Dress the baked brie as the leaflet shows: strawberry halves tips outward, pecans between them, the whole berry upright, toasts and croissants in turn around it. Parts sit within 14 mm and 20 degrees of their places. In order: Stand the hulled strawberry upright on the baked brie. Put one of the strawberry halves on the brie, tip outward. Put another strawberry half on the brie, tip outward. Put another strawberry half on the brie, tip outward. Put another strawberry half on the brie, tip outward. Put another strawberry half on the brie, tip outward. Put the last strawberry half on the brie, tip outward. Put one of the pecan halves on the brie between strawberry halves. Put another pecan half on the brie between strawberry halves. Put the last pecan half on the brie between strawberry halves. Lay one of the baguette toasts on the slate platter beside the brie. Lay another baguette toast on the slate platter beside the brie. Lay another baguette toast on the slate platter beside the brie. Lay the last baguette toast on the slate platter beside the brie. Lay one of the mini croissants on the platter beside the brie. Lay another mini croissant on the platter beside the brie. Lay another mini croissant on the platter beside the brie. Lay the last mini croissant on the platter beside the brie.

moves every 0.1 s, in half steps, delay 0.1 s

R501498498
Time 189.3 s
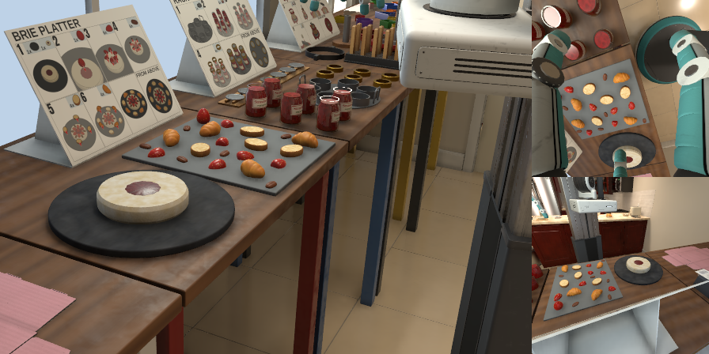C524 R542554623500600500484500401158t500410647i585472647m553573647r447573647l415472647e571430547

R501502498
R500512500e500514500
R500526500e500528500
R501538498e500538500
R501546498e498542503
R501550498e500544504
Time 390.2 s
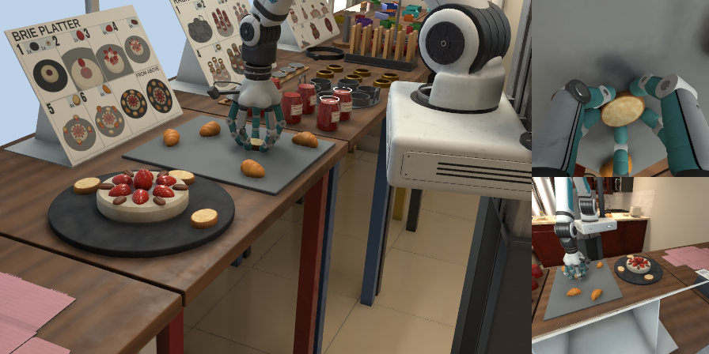C524 R498629599499600500559500581044t500477647i530490647m519527647r481527646l469490646e540483559

Rr504494498l506502498
Rt500503499m497495498l505503499
hold
hold
R501480498
R500456496
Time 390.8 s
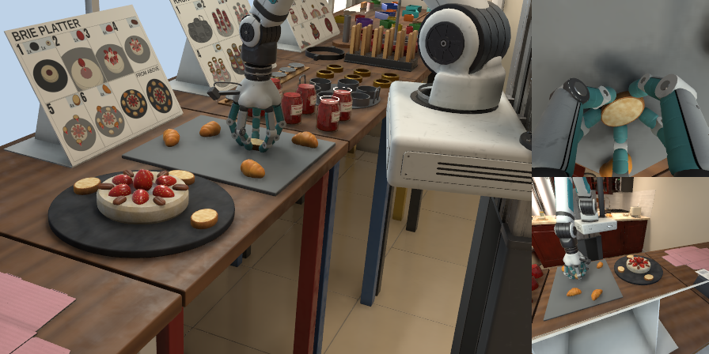C524 R498630599500600500559500581040t500478646i528490646m518525646r482525646l471490646e540483559

R494430484500498500500
R484420469500496500500m496496498
R471428446500496500500
R460448425498496499500
R452468412498496499500t500501500l504503498
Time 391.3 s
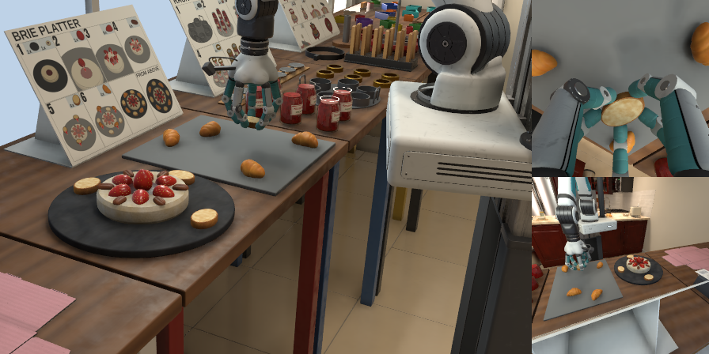C524 R494613593499600500557500582039t500479645i528491646m518525646r482525646l471490646e546475548

R450484408500496500500m497496499
R450492408
R450494408500496500500i495503498
R450494408r504497498
R450494408497496501500
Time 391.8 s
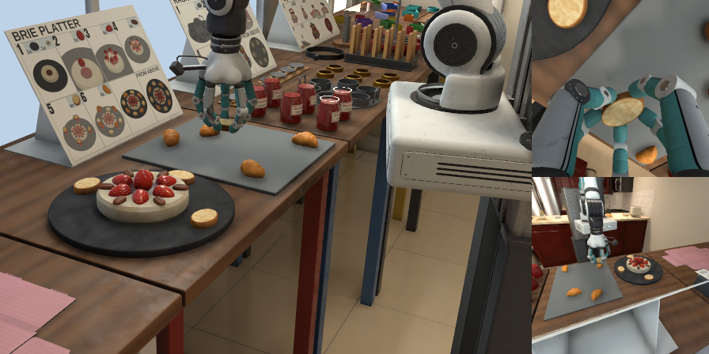C524 R480609568500600501555499584038t500479646i528491646m517524646r482525646l471490646e544472537

R450494408497496501500l504503498
R450494408m497496498
R450494408499496502500r502496499
R450494408
R450496408499496502500
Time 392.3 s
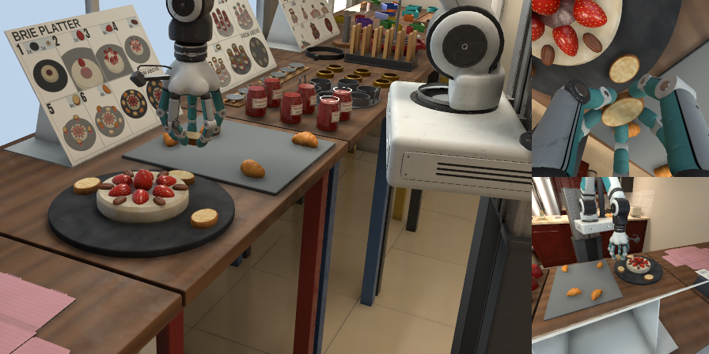C524 R466607543500600501552499586038t500479646i528491646m517524646r483525645l471491646e538474528

R450496408497496501500
R450494408497496501500
R448494410499496502500
R450494408499496502500
R450494408l505504498
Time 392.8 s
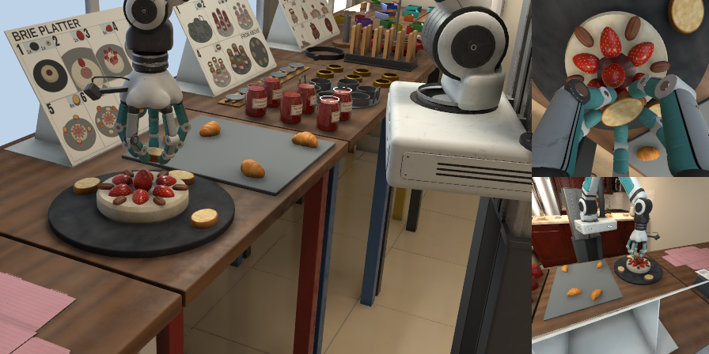C524 R452607518500600501549499587038t500479646i528491646m517524646r483525646l471490646e530478518

R450500411497496501500
R452508412
R455522419500496500500
R463536431r501495498
R478544457499496502500i495504498
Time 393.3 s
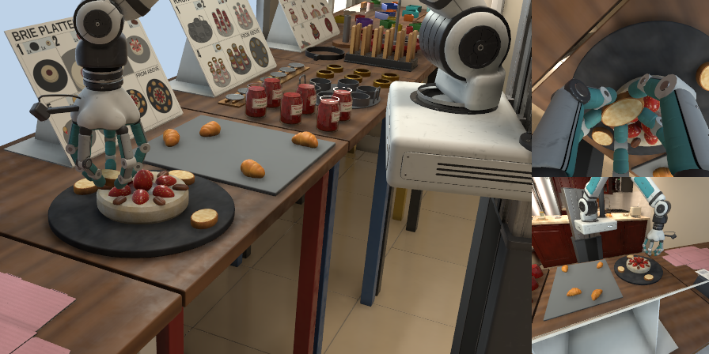C524 R438609494501600500546499589038t500479646i528491646m517524646r483525646l471491646e520487508

R490542482
R498524496t500499500
R502506501r502496499
Rt500501499i495502498l505501498
Rt500502499
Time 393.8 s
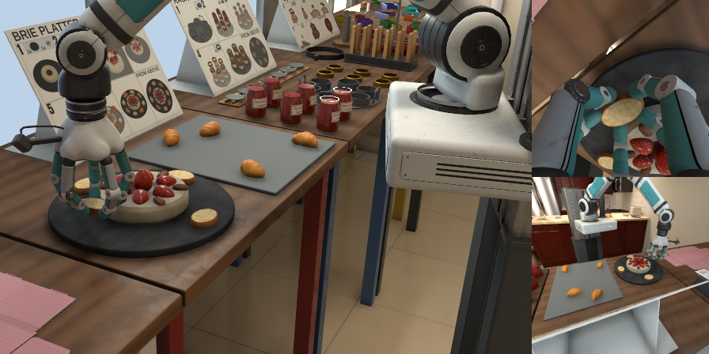C524 R435617487500600500544500590038t500478646i528491646m517524646r483525646l471491646e515494504

hold
R503502502r502497499
R503520502
R505538503l505503499
R503542502500498500500
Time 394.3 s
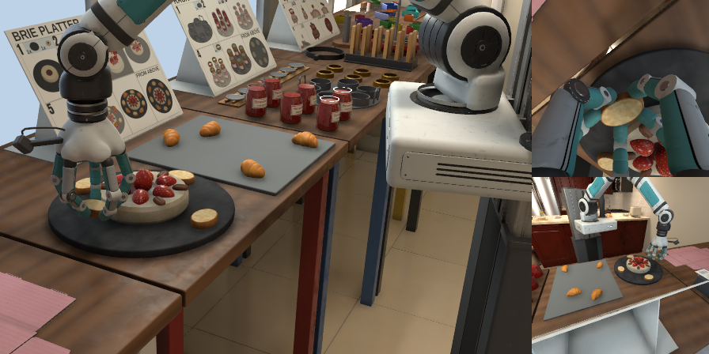C524 R435619487500600500544500590038t500479645i527491646m517524646r483524646l471490646e515494504

R503534502
R503522502l505503498
R503512502t500501500i497502499m498497499l504502498
Ri499501500m499499500r501499500l501501500
R502500501t500499500i501500500m500501500r500501500l499500500
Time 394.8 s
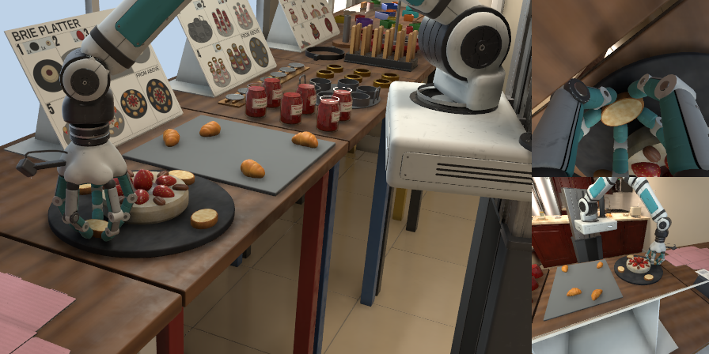C524 R435627488500600500543500590038t500479645i527491646m517524646r483525646l471490646e512498504

Rr499501500
Rt500499500i501500500m501501500l499500500
Rt500498500i501500500r499501500l499500500
Rt500497500i503499500m502502500r498502500l497499500
Rt500490500i507498500m504505500r495506500l494498500
Rt500488501i507498500m505506500l493498500
Rt500490501m504504500l496499500
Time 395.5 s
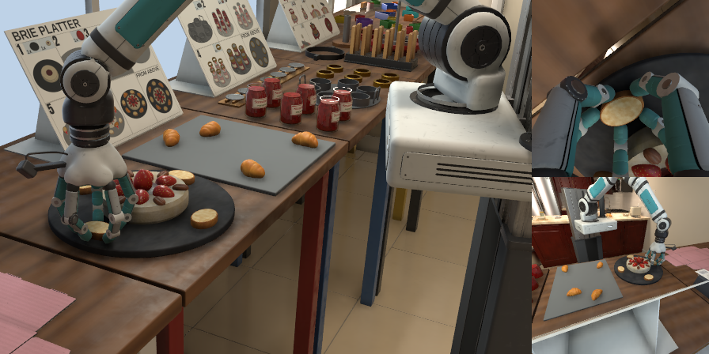C524 R435628487500600500543500590047t500474645i531489646m519528646r480528646l467489647e511499504

Ri502500501r499501501l499500500
Ri500500501m500499500r500499500
Rt500499500i499501500m499498500r501498500l502501500
Rt500499500
Ri499500500
Rr501499500
hold
R501494503t500501500i499500500r501499500l501501500
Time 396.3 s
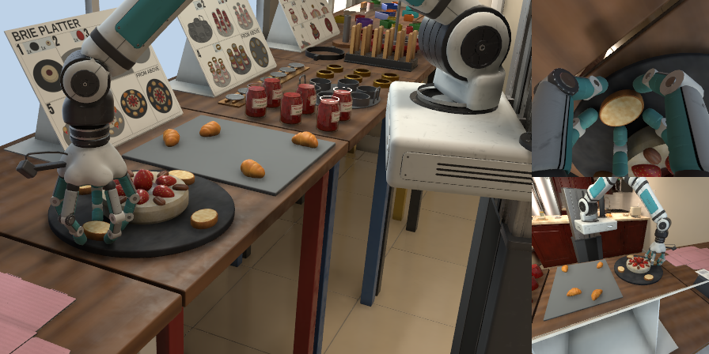C524 R435628487500600500543500590058t500464646i535488647m522530646r478530646l465488647e511499504

R501476503t500502499i496501499m498498499r502497499l504502499
R503452507500502500500t500504499i493502498m496495499r504495499l507502498
R506428520500504500500t500500501i500501500m500500501r500500501l500499500
R509416541500506500500t500499501i502500501m501501501r499501501l498499501
R512426570500506500500
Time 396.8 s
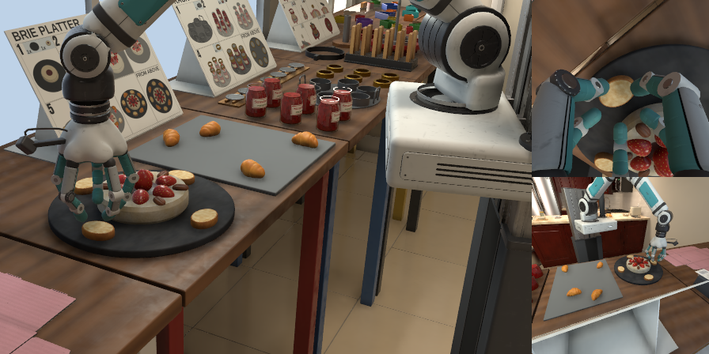C524 R435616490500600500545500589052t500465646i532490646m520527646r480527646l468489646e515494505

R514446592500506500500t500499500r499501500
R516470605500506500500
R517484611500506500500
R519492612501506498500
R518494613501508498500
